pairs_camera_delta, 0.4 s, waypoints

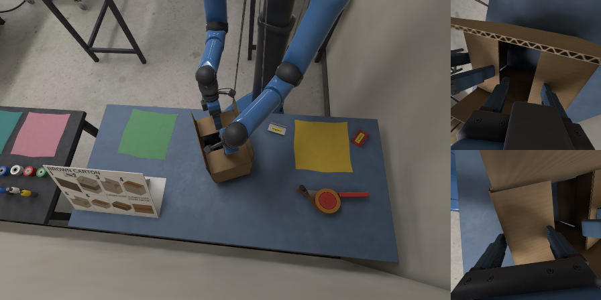R -39 -134 984, 15 63 76, 22 73 -65, 79. L -2 -24 908, -15 10 98, 26 96 -6, 65. Base. Camera 1067, -6 -34 -94

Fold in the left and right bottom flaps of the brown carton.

R: position x=+0 y=+1 z=+0 rotation rx=-0.1 ry=+0.0 rz=+0.0 grip=-1 | L: position x=+2 y=+2 z=+12 rotation rx=+0.4 ry=-0.1 rz=-0.1 grip=-1 | base forward=+0 left=+0 turn_left=+0.0
